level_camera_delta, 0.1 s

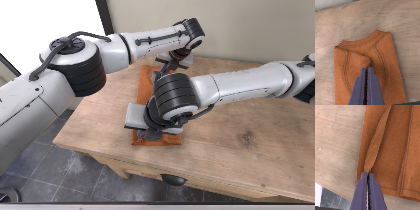R -50 398 193, -30 93 21, 95 31 0, 4. L 21 392 495, -28 86 43, 95 31 0, 3. Base. Head 0 52. Camera 589, 0 79 62, 100 0 0

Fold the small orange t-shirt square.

R501500500500500500501 L500500500500500500501 E500500
